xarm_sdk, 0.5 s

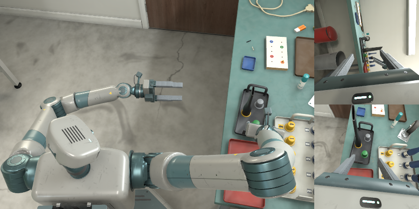R 299 -649 1006, 55 -15 -82, -26 -96 0, 90. L 509 -324 963, -5 -100 -4, 0 -4 100, 103. Camera -264 -326 2213, 49 7 -87, 0 -100 -8
right.set_servo_cartesian([299.1, -649.2, 1005.9, -180.0, -34.8, -15.2])
right.set_gripper_position(598)
left.set_servo_cartesian([509.3, -324.2, 963.0, 92.2, 0.1, -3.0])
left.set_gripper_position(687)

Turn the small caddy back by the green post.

finish()
